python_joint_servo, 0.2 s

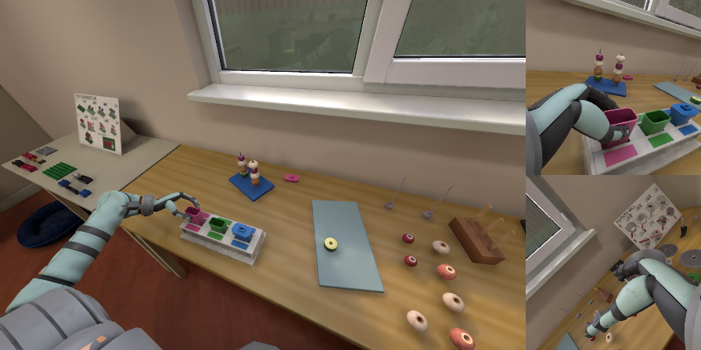R joints -9 48 69 140 -124 98 -111, 339 -405 343, 64 72 -29, 64 -70 -31, 81, tips 13 -10 103, 18 89 104, 3 90 105. L joints -17 49 33 98 136 -78 17, 353 452 92, 9 -82 -57, -99 -10 -2, 23, tips 13 -21 105, 18 -56 105, 4 -56 105. Torso joints 204. Base. Head 29 33. Camera 159 44 562, 62 41 -67, 48 -87 -8
right.servo_j([-0.154, 0.845, 1.206, 2.449, -2.162, 1.713, -1.933])
right.gripper.move(0.081)
right.move_thumb(0.013, -0.010, 0.103)
right.move_index(0.018, 0.089, 0.104)
right.move_middle(0.003, 0.090, 0.105)
left.servo_j([-0.293, 0.850, 0.568, 1.703, 2.375, -1.367, 0.298])
left.gripper.move(0.023)
left.move_thumb(0.013, -0.021, 0.105)
left.move_index(0.018, -0.056, 0.105)
left.move_middle(0.004, -0.056, 0.105)
torso.move(0.204)
base.move(0.000, 0.000, 0.000)
head.move(0.511, 0.583)

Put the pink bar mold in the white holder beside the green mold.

left.servo_j([-0.280, 0.829, 0.549, 1.679, 2.359, -1.368, 0.269])
left.gripper.move(0.008)
left.move_thumb(0.015, -0.035, 0.101)
left.move_index(0.017, -0.046, 0.103)
left.move_middle(0.004, -0.051, 0.104)
